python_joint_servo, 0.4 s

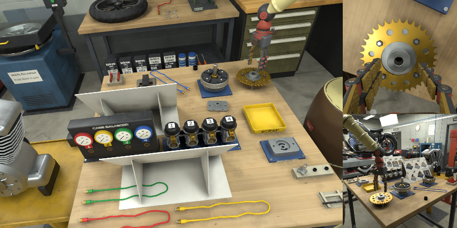R joints 34 3 34 99 1 44 -66, 452 -276 116, 1 0 -100, 53 -85 0, 69. Torso joints 255. Base. Camera 806 825 810, 9 -72 -69, -100 -5 -8
arm.servo_j([0.585, 0.058, 0.590, 1.723, 0.010, 0.763, -1.154])
arm.gripper.move(0.069)
torso.move(0.255)
base.move(0.000, 0.000, 0.000)

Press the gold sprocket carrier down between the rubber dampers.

arm.servo_j([0.584, 0.064, 0.596, 1.723, 0.010, 0.752, -1.152])
